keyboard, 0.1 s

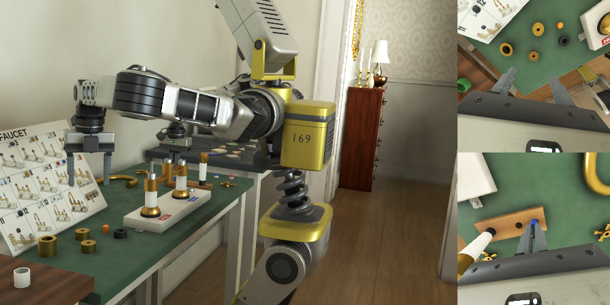R -175 436 1750, 0 100 0, -94 0 34, 7. L -316 321 1126, 0 100 0, 92 0 38, 70. Base. Camera 502, 1 20 98, 100 -6 0

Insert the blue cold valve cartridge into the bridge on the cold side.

R> d3 r14 s18 x7
